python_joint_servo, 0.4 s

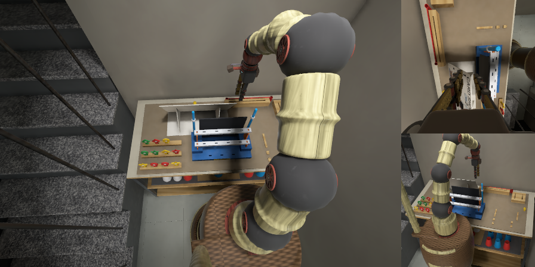R joints 11 17 26 85 1 52 84, 624 -107 333, -1 1 -100, -100 9 1, 28. Torso joints 322. Base. Camera 44 181 1036, 48 -7 -88, -14 -99 0
arm.servo_j([0.185, 0.305, 0.457, 1.485, 0.013, 0.902, 1.470])
arm.gripper.move(0.028)
torso.move(0.322)
base.move(0.000, 0.000, 0.000)

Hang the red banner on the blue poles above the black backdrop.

arm.servo_j([0.257, 0.536, 0.367, 1.221, 0.002, 1.015, 1.414])
